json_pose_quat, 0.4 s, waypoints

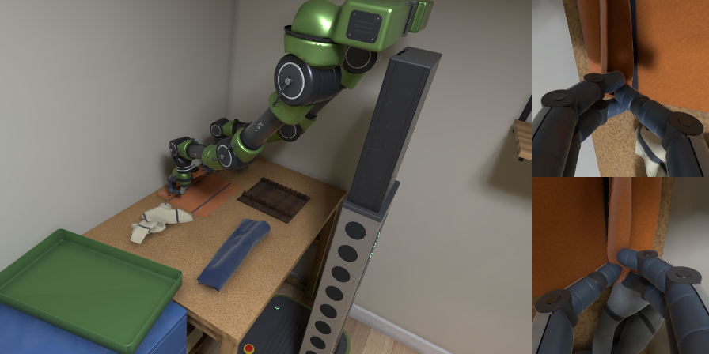R 654 -182 49, 50 7 -86, 85 12 51, 0, tips 0 -7 146, 12 6 148, -12 7 147. L 655 52 49, 50 -10 -86, -84 18 -51, 0, tips 0 4 144, 12 -5 148, -12 0 145. Base. Camera -218 998 939, 37 -77 -52, -86 -50 13
{"right": {"position": [0.654, -0.182, 0.049], "rotation": [0.172, 0.632, 0.729, 0.198], "gripper": 0.000, "thumb": [0.000, -0.007, 0.146], "index": [0.012, 0.006, 0.148], "middle": [-0.012, 0.007, 0.147]}, "left": {"position": [0.655, 0.052, 0.049], "rotation": [0.166, -0.607, 0.750, -0.204], "gripper": 0.000, "thumb": [0.000, 0.004, 0.144], "index": [0.012, -0.005, 0.148], "middle": [-0.012, 0.000, 0.145]}, "base": [0.000, 0.000, 0.000]}

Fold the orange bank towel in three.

{"right": {"position": [0.651, -0.183, 0.046], "rotation": [0.167, 0.634, 0.730, 0.193], "thumb": [0.000, 0.019, 0.131], "index": [0.012, -0.016, 0.136], "middle": [-0.012, -0.013, 0.137]}, "left": {"position": [0.652, 0.052, 0.046], "rotation": [0.161, -0.609, 0.751, -0.198], "thumb": [0.000, -0.018, 0.132], "index": [0.012, 0.017, 0.136], "middle": [-0.012, 0.012, 0.138]}}
